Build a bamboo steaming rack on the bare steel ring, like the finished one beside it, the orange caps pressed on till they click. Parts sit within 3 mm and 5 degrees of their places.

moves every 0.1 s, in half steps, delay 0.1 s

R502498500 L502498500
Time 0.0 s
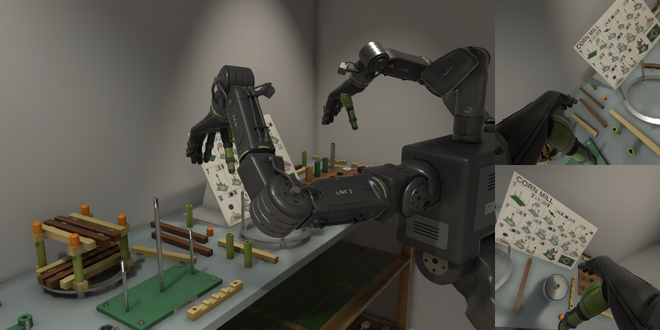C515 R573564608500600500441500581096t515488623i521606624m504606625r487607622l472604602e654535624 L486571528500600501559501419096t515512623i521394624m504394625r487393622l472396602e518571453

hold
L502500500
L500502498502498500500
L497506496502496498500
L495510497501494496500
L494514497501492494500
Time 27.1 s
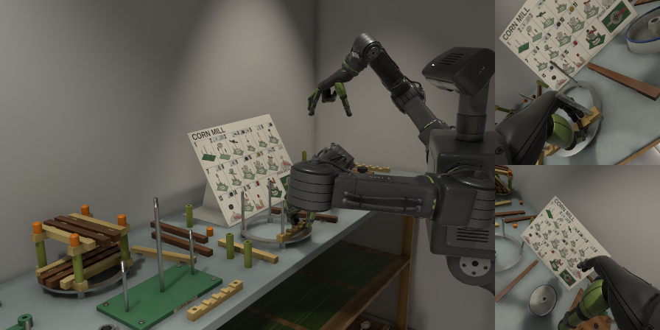C515 R569558626500600500408500539096t515488623i523606624m506606625r490540567l479539560e639552658 L540624564495600497575502434023t515472625i524434625m506435626r490457556l478458551e534571477

L497440494t500507500r500502507l501502506
L487414482502498498500m500499500l501501502
L477400467r500500503l500500502
L462402447r500500502l500500502
L448412430500498498500r500500502e520466423
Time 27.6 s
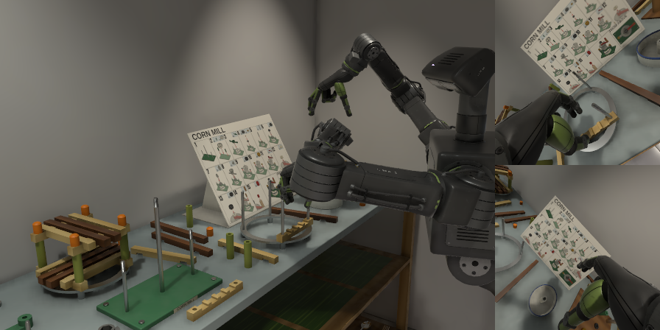C515 R569558626500600500408500539096t515488623i523606624m506606625r490540567l479539560e639552658 L537604560496600498576502435041t515482625i524426625m506425625r490459563l478460556e536563471

L436430416
L431446408r500500502l500500502
L428464403502498498500
L426474399l501500501
L424488397
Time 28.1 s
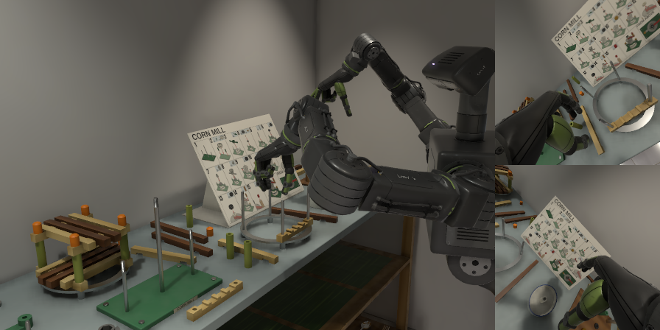C515 R569558626500600500408500539096t515488623i523606624m506606625r490540567l479539560e640552658 L519589536498600499577501436041t515482625i524425625m506425625r490459566l478461559e542560449

L426500399500498500500e532522435
L426512399500498498500e532520441
L426520401500498498500
L428534403
L431546406500498500500
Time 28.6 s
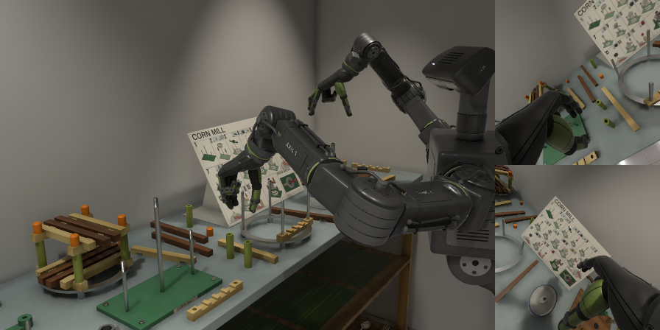C515 R569558626500600500408500539096t515488623i523606624m506606625r490540567l479539560e640552658 L498592510499600499578500437041t515482625i524425625m506425625r490459566l479461559e550567432

L436558414502498500500
L443568423
L455572439500498500500
L470568458
L482552474
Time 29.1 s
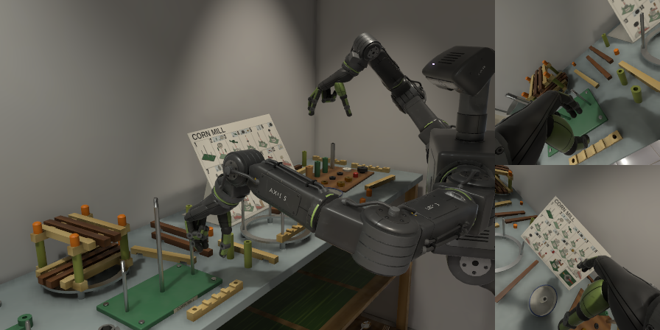C515 R569558626500600500408500539096t515488623i523606624m506606625r490540567l479539560e640552658 L483609490500600500579500438041t515482625i524425625m506425625r490459566l479461559e555576425

L490536485
L497516494
hold
hold
L502498502
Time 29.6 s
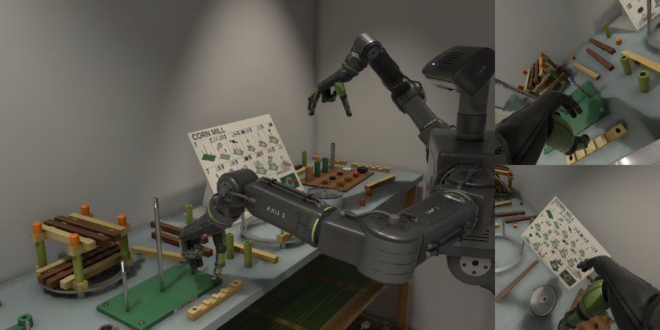C515 R569558626500600500408500539096t515488623i523606624m506606625r490540567l479539560e640552658 L481616487500600500579500439041t515482625i524425625m506425625r490459566l479461559e556579424

hold
hold
L502498500
hold
L502498502
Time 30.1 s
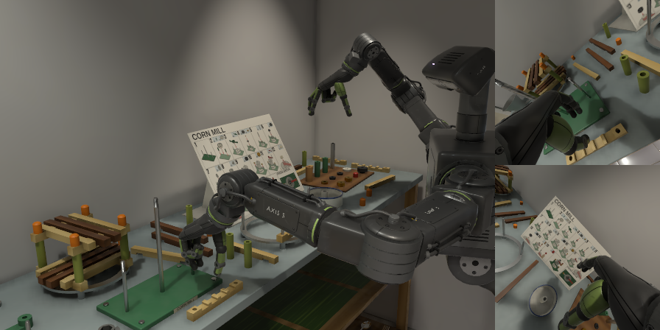C515 R569558626500600500408500539096t515488623i523606624m506606625r490540567l479539560e639552658 L481616487500600500579500439041t515482625i524425625m506425625r490459566l479461559e556579424

hold
hold
hold
L520510485t500494500i500504500m500505500
L537524473e534502469
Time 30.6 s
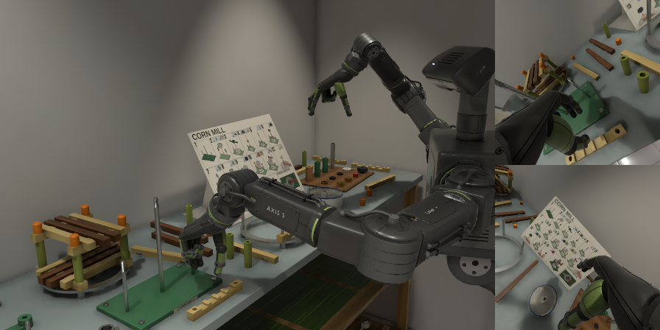C515 R569558626500600500408500539096t515488623i523606624m506606625r490540567l479539560e639552658 L481616487500600500579500438041t515481625i524426625m506425625r490459566l479461559e556579424

L534538471i500504500m500505500e534506467
L522546483t500495500i500504500m500505500e522508481
L511550492t500496500i500504500m500505500
L504540499t500495500i500504500m500505500
L502524500t500495500i500504500m500505500
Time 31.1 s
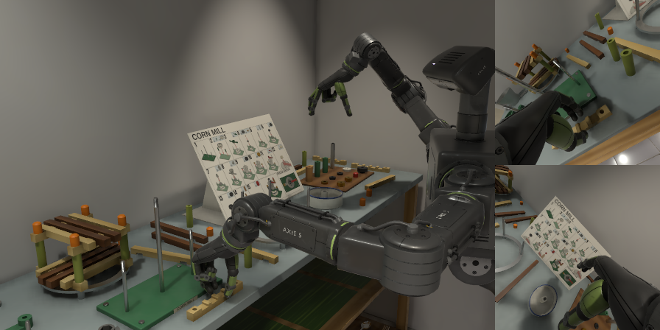C515 R569558626500600500408500539096t515488623i523606624m506606625r490540567l479539560e640552658 L487628482500600500579500439025t515473625i524433625m506434625r490459566l479461559e563581418

L502508500t500495500i500504500m500505500
Lt500495500i500504500m500505500
L500498500t499497500i500504500m500501500
Lt499500499i500504500
Li500502500
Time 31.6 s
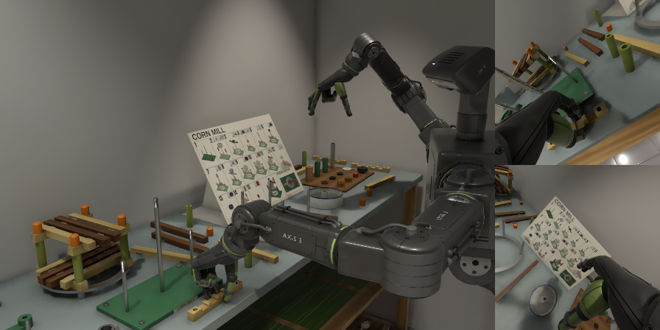C515 R569558626500600500408500539096t515488623i523606624m506606625r490540567l479539560e640552658 L487630482500600500579500439016t515469625i524438625m506438626r490459566l479461559e563582417

Lt500493498i499501499m500504498r500500499
Lt501488497i499502499m500506498r500500497l500500498
L502496500t502486497i499503499
L502480500t501489497m500506498r500500497l501500497
L502462500i499505499r500500497
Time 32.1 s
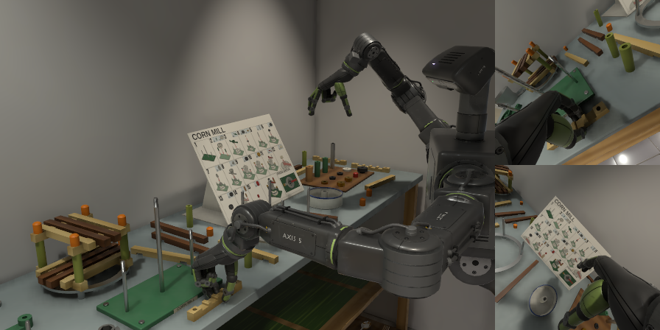C515 R569558626500600500408500539096t515488623i523606624m506606625r490540567l479539560e640552658 L487630482500600500579500439014t516467624i524438625m507438626r490459564l479461557e563582418

L503444506m499507497l501500498
L504434516r500500497l500500498
L510430545
L520434576r500500497l500500498
L526440599e456474544
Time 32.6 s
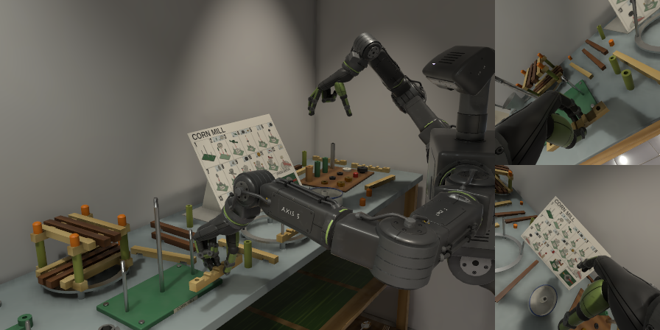C515 R569558625500600500408500539096t515488623i523606624m506606625r490540567l479539560e640552658 L489614489500600500579500439014t516467624i523438625m506439625r490460560l479460554e561579419

L529444611r500499497l500499498e453468553
L530452615
L532458617
L532460619r499499499l500499499
L532466619e455468585
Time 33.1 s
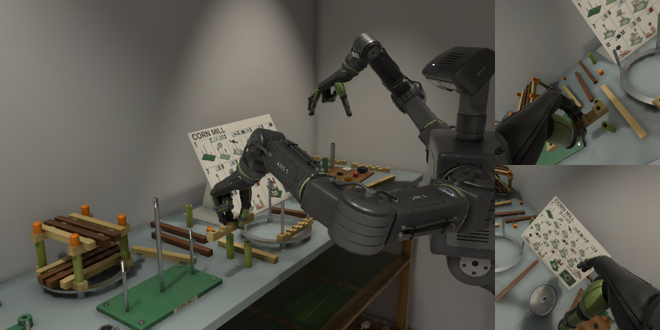C515 R569558626500600500408500539096t515488623i523606624m506606625r490540567l479539560e639552658 L496602519500600500579500439014t516467624i523438625m506439625r491459557l479459552e548572434

L530470619e460466592
L532470619e467468595
L532474619e472472605
L532476619e480472606
L532482619
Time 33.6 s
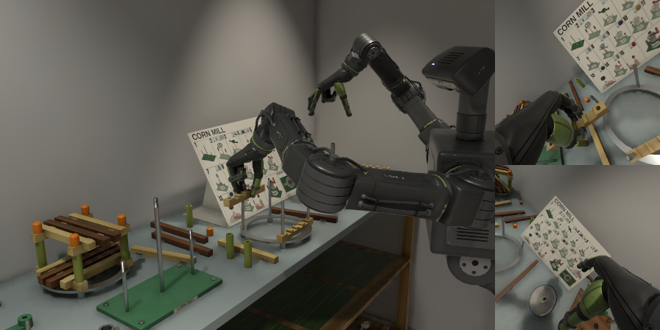C515 R569558626500600500408500539096t515488623i523606624m506606625r490540567l479539560e639552658 L505594551500600499579499439014t516467624i523438625m506439625r490458556l478459551e538563459

L532484615
L528490603
L523498584
L515508554t499490497i500505498r500499499
L510514529502500502500
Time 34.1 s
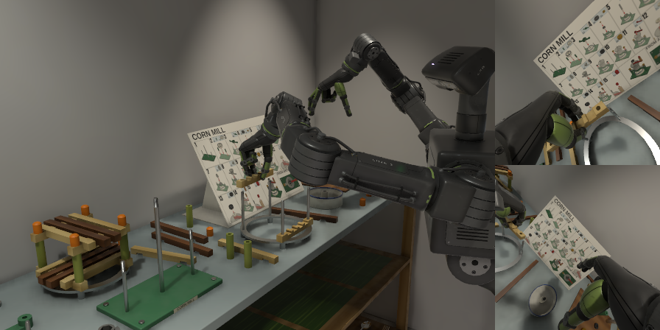C515 R569558626500600500408500539096t515488623i523606624m506606625r490540567l479539560e639552658 L512593578501600499579499438013t516467624i523438625m506439625r490458556l478459551e537559486

L503508510
L502500502
hold
L502498498
hold
